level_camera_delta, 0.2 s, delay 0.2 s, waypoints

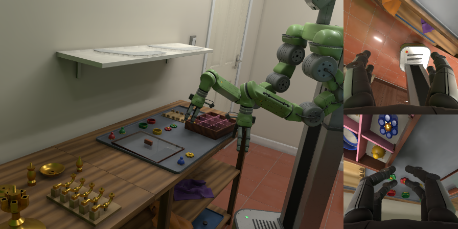R 159 575 1621, -31 95 4, -10 1 -99, 19, tips 18 -18 146, 18 17 147, -18 17 146, -18 -16 147. L 384 571 1352, 0 100 0, 4 0 100, 126, tips 18 74 147, 18 -74 147, -18 -74 147, -18 74 147. Base. Camera 657, 4 33 94, 99 -11 0

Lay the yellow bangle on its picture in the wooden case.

R400500480501492517494t500502499i500494498m500496499r500505498 L500500500 B500501500
